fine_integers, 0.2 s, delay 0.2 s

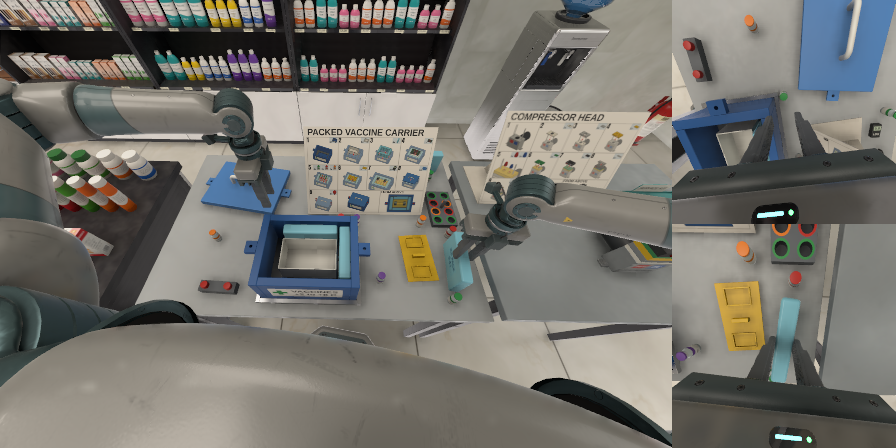R 455 -305 97, -1 0 -100, 3 -100 0, 32. L 499 284 177, 0 0 -100, 99 16 0, 40. Base. Camera 124 12 694, 52 9 -85, 18 -98 0
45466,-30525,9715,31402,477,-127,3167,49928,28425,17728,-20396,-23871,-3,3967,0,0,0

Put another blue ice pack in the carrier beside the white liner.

44288,-26840,18566,31396,-1192,-131,12,49896,28390,17761,-20398,-23867,-11,3967,10,-3,-2
